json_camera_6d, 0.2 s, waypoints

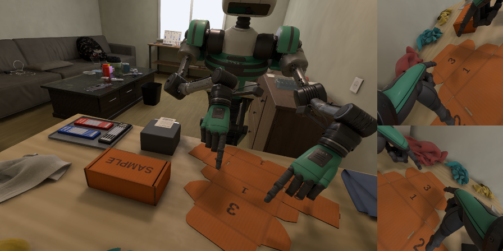R 93 80 570, 1 90 43, -31 41 -86, 96, tips 13 -30 115, 24 129 111, 6 44 74, -10 40 67, -22 39 60. L 250 165 479, -15 83 53, 81 -20 56, 96, tips 13 30 115, 24 -129 111, 6 -44 74, -10 -40 66, -21 -39 60. Base. Camera 412, 8 -88 -46
{"right": {"position": [0.093, 0.080, 0.570], "rotation": [0.951, 0.123, -0.282, -0.308, 0.410, -0.858], "gripper": 0.096, "thumb": [0.013, -0.030, 0.115], "index": [0.024, 0.129, 0.111], "middle": [0.006, 0.044, 0.074], "ring": [-0.010, 0.040, 0.067], "little": [-0.022, 0.039, 0.060]}, "left": {"position": [0.250, 0.165, 0.479], "rotation": [-0.571, -0.512, 0.642, 0.806, -0.203, 0.556], "gripper": 0.096, "thumb": [0.013, 0.030, 0.115], "index": [0.024, -0.129, 0.111], "middle": [0.006, -0.044, 0.074], "ring": [-0.010, -0.040, 0.066], "little": [-0.021, -0.039, 0.060]}, "base": [0.000, 0.000, 0.000]}

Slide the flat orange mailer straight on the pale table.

{"right": {"position": [0.090, 0.114, 0.588], "rotation": [0.951, 0.120, -0.283, -0.308, 0.411, -0.858], "gripper": 0.096, "thumb": [0.013, -0.031, 0.114], "index": [0.024, 0.130, 0.111], "middle": [0.006, 0.043, 0.075], "ring": [-0.010, 0.040, 0.067], "little": [-0.022, 0.039, 0.060]}, "left": {"position": [0.248, 0.188, 0.492], "rotation": [-0.572, -0.511, 0.642, 0.806, -0.202, 0.556], "gripper": 0.096, "thumb": [0.013, 0.031, 0.114], "index": [0.024, -0.130, 0.111], "middle": [0.006, -0.043, 0.075], "ring": [-0.010, -0.040, 0.066], "little": [-0.021, -0.039, 0.060]}, "base": [0.000, 0.000, 0.000]}
